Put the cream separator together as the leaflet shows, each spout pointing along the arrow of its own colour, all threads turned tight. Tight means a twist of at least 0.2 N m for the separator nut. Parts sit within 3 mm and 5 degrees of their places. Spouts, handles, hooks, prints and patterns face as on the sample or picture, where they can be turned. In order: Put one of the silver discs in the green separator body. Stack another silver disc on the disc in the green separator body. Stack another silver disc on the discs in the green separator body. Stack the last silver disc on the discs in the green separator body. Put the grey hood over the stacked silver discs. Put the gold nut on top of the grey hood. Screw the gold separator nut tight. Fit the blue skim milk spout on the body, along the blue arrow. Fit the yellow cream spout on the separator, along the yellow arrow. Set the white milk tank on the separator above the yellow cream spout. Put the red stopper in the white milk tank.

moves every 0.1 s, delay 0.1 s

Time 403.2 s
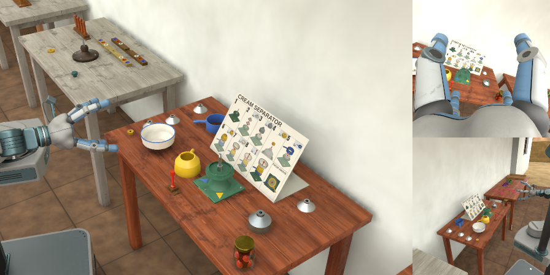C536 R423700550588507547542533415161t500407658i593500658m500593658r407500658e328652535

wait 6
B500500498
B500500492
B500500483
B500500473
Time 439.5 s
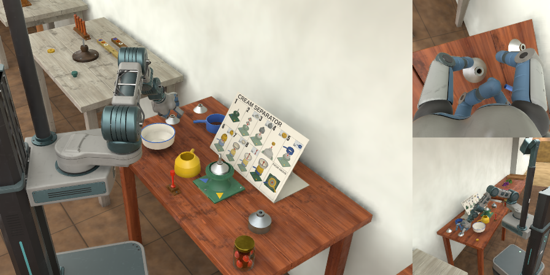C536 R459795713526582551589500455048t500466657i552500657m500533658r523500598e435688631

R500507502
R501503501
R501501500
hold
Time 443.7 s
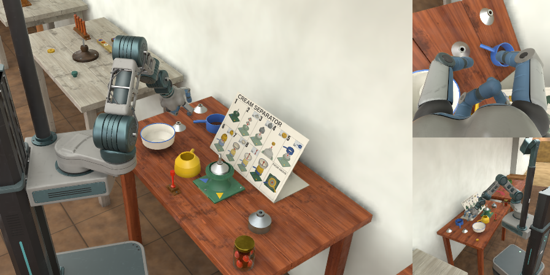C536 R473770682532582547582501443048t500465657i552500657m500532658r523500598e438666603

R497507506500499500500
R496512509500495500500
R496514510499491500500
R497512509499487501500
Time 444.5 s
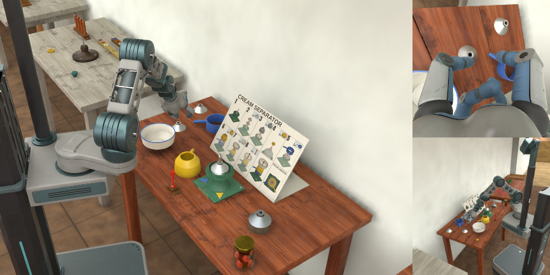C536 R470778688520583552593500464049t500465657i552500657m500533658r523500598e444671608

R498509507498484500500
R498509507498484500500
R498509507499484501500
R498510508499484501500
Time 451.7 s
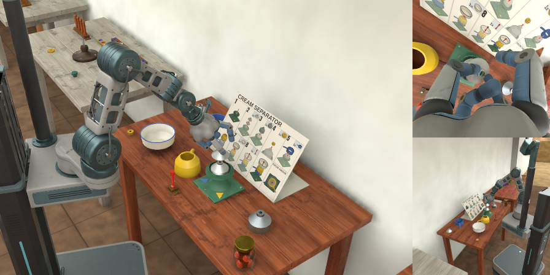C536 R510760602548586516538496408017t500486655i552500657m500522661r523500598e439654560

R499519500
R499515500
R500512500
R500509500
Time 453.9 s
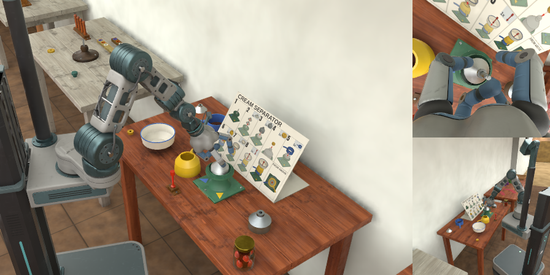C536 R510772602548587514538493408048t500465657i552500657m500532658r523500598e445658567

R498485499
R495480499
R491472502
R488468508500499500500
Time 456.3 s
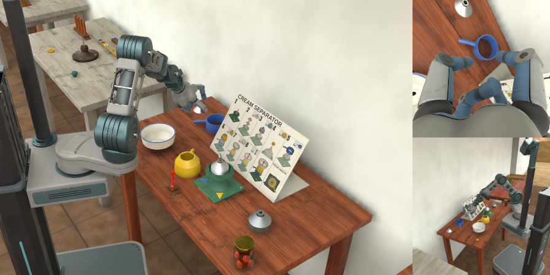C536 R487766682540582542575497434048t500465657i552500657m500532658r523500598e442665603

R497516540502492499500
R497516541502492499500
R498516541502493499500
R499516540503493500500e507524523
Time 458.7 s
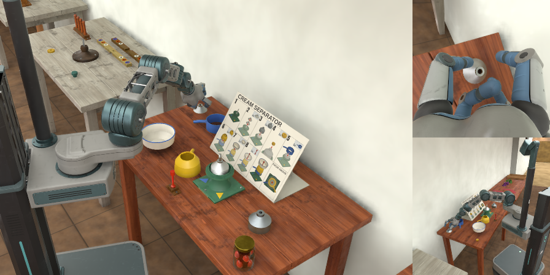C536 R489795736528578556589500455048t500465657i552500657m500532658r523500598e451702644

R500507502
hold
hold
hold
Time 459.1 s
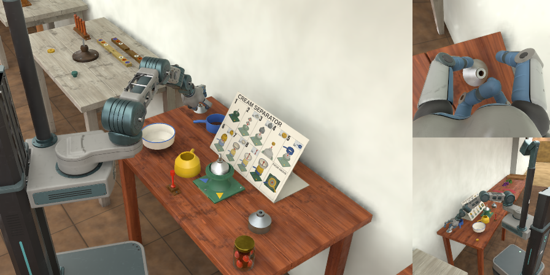C536 R490797737528578556589500455048t500465657i552500657m500532658r523500598e451705645

R500500500
Rt500511500m500492501
Rt500514501
Rt500515500
Rm500491500
Rm500490499
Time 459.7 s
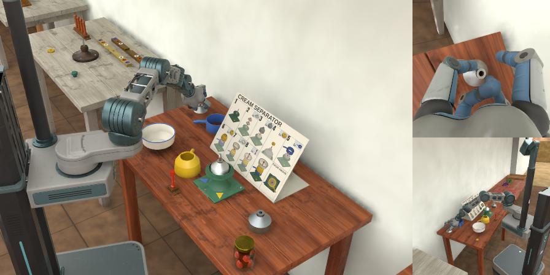C536 R490797737528578556589500455029t500478658i552500657m500526659r523500598e451705645

Rt500504499
Rt500505498m500489498
Rt500507497m500488497
Rt500509496
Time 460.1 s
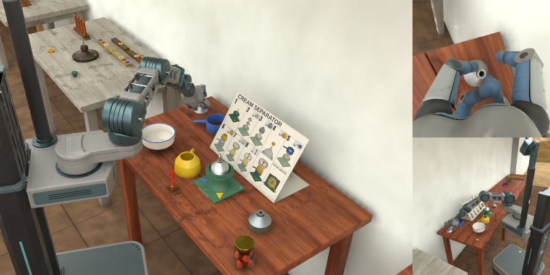C536 R490797737529578556589500455023t500480658i552500657m500522660r523500598e451705645

Rt500510496
Rt500511495
hold
hold
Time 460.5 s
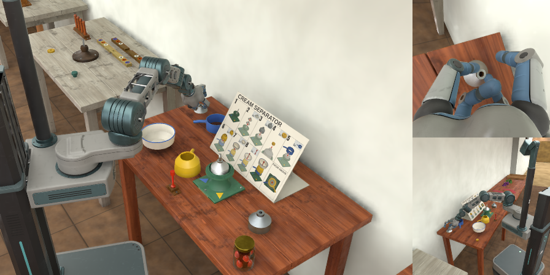C536 R490797737529578556589500455020t500483657i552500657m500522661r523500598e451705645

R501497499
R501491497
R502481489
R503473480500501500500
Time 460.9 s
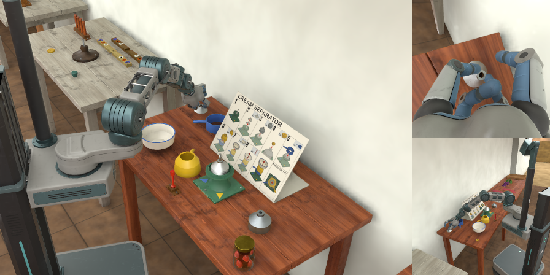C536 R490795737529578556589500455017t500486656i552500657m500521661r523500598e451703644

R504468468e502470470
R505468458500502500500e501466463
R507469452500504500500e499466459
R506472450500504501500
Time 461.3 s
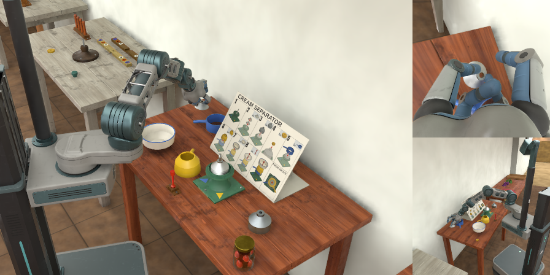C536 R492783724530577556588500453017t500486656i552500657m500521661r523500598e452691633

R507474449499505501500
R507475448499506500500
R506476448499506500500
R507477447500506500500
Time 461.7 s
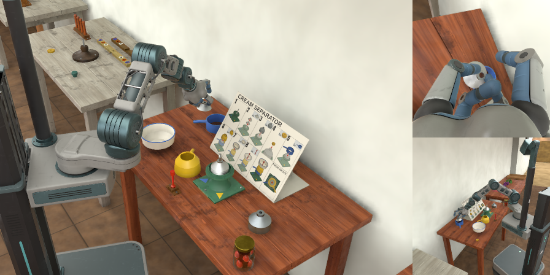C536 R495772703534577553585500447017t500486656i552500657m500521661r523500598e451677615

R508479447500506500500
R507480447499506501500
R507480446499506501500
R507481445499506500500
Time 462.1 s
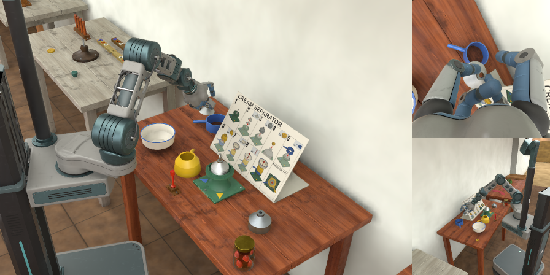C536 R498762680538577551580500440017t500486656i552500657m500521661r523500598e448666598

R507483445500506500500
R507484446500506500500
R508484445499506500500
R508485444499506501500e486488459
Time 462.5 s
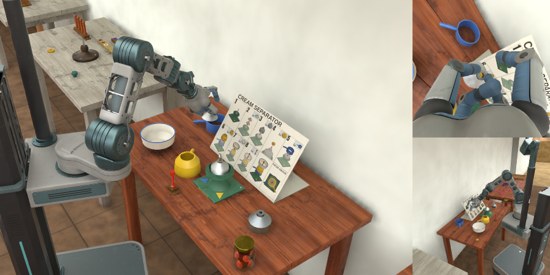C536 R501755657543577547574500433017t500486656i552500657m500521661r523500598e444658580

R507487444500506501500e485490460
R507489444500505500500e485491463
R508492444499505500500e485492466
R508495444499505500500e486494469
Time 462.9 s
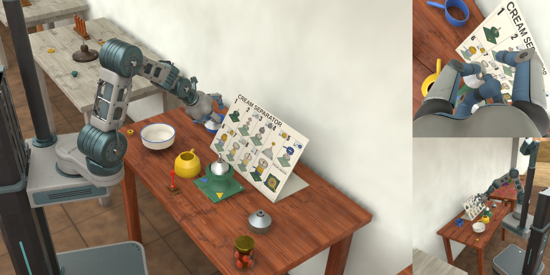C536 R505749633546577543569500427017t500486656i552500657m500521661r523500598e438653563

R508500445500505500500e488497473
R507506448500504500500e492499477
R505514458e499501485
R504520470500501501500e506505491
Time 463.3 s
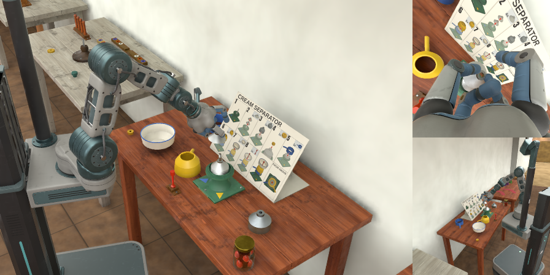C536 R509749610549577540563500423017t500486656i552500657m500521661r523500598e433651551

R503519483e509505498
R501514493
R500507499
R500503500
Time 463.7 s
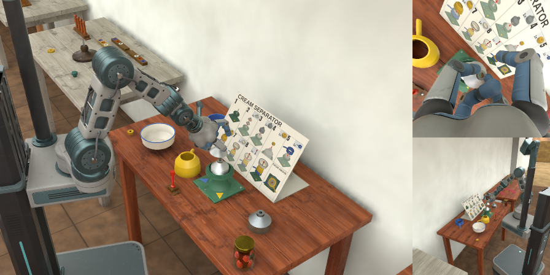C536 R510756601549578540563500422017t500486656i552500657m500521661r523500598e436653550

hold
R500500500
hold
R500502501500501497500
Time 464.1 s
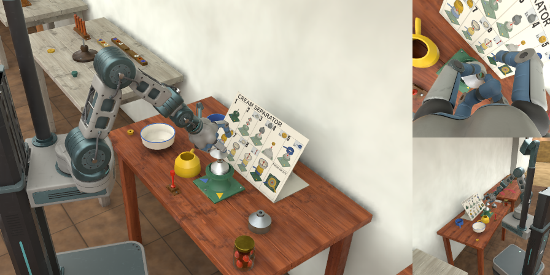C536 R510757601549578540563500422017t500486656i552500657m500521661r523500598e436653550

R501506501500501495500
R501513501499501493500
R501517501499502493500
R500518501500501495500
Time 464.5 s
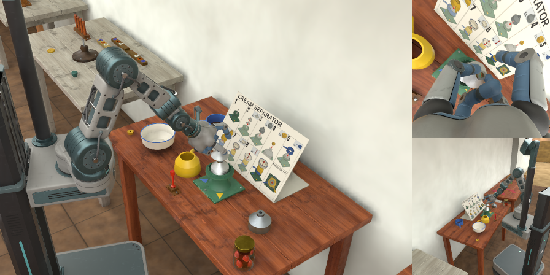C536 R510761602555574538561495421017t500486656i552500657m500521661r523500598e438654552

R500516501
R500514499
R499512499
R499510500
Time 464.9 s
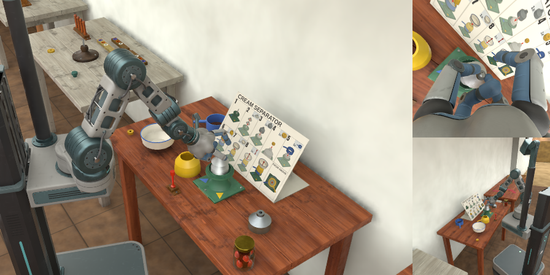C536 R510767602558572538561493421017t500486656i552500657m500521661r523500598e442658556

R500508500
R500506500
R500503500
R500502500
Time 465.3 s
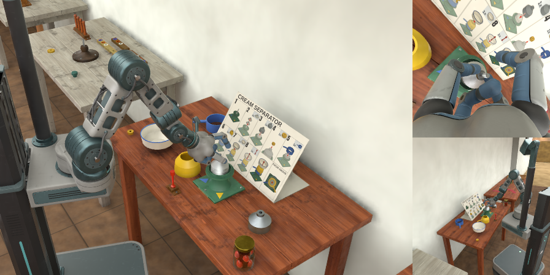C536 R510771602558572538561493421017t500486656i552500657m500521661r523500598e445660558

hold
hold
Rt500487500m500509500
Rt500490497m500508499
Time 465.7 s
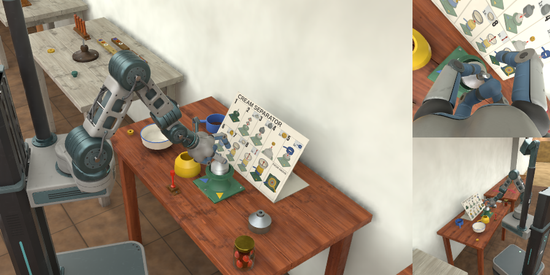C536 R510771602558572538561493421017t500486656i552500657m500521661r523500598e445660558

R500500500t500490497
Rt500484500m500508499
Rt500487503m500507499
Rt500491504m500505498
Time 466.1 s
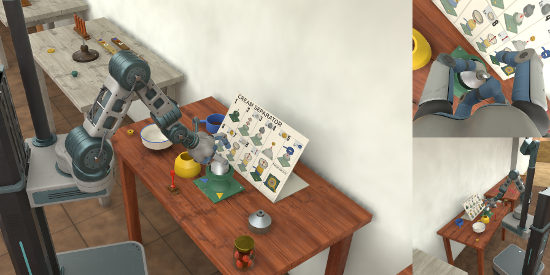C536 R510771602558572538561493421043t500469654i552500657m500530660r523500598e445660558

hold
hold
Rm500501499
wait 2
R500495500
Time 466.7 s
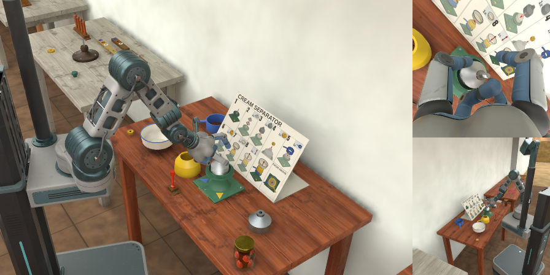C536 R510771602558572538561493421052t500464657i552500657m500534658r523500598e445660558

R500489500
R500480500
R500473500
R501469499500501500500
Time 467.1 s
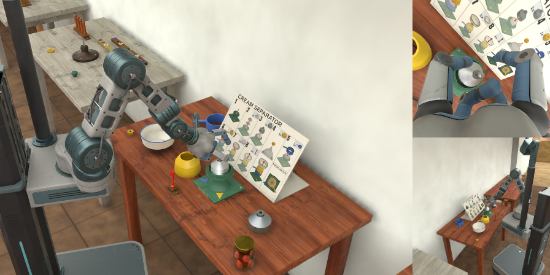C536 R510765602558572538561493421052t500464657i552500657m500535658r523500598e442657556

R502470496500502501500
R507477488500504501500
R512486478499506501500
R517496469499510502500
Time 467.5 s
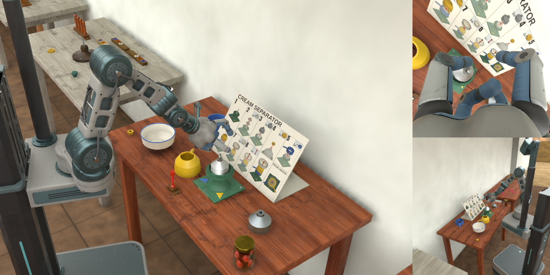C536 R512754598559573536557494418052t500464657i552500657m500535658r523500598e434652550

R520504464500513503500
R521510462500515504500
R521514462500516504500
R520517462500516504500e516510498
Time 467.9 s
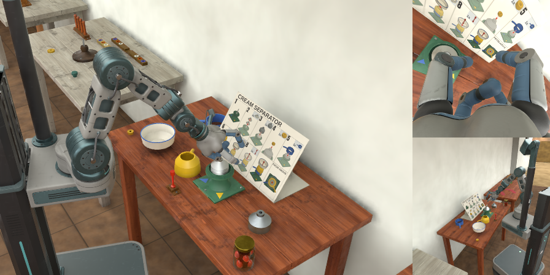C536 R521756583561576524541496409052t500464657i552500657m500535658r523500598e436653548

R520518462500516504500
R521519463500516503500
R521521464500516503500
R521523464501516503500
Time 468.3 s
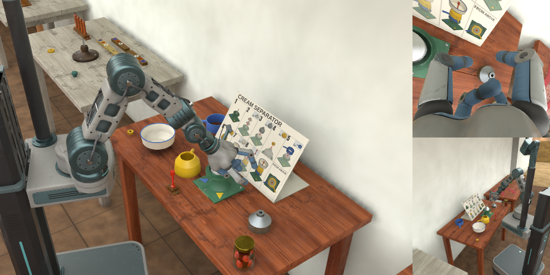C536 R530764567560579510519498402052t500464657i552500657m500535658r523500598e444657547

R520523464501515503500
R518523469501511502500
R516521475500507501500
R511516483
